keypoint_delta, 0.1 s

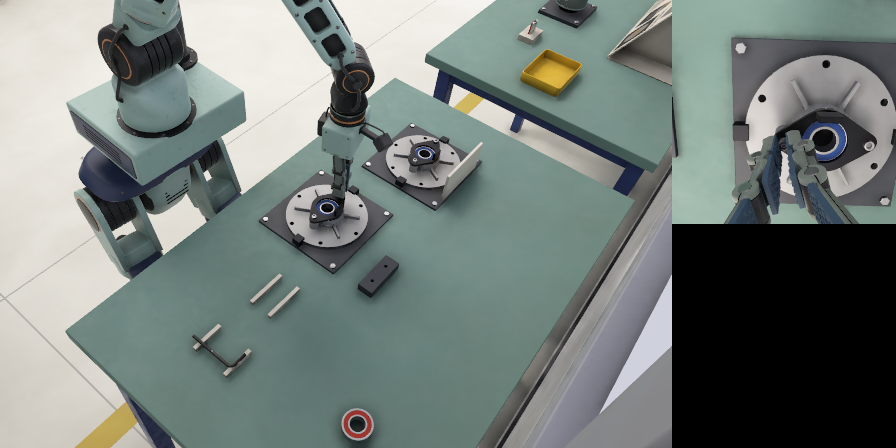R 55 840 801, 0 100 1, -37 0 -93, 8. Camera 1769, 4 77 64, 100 -5 0

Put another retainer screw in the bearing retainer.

R500504500498501492503501508
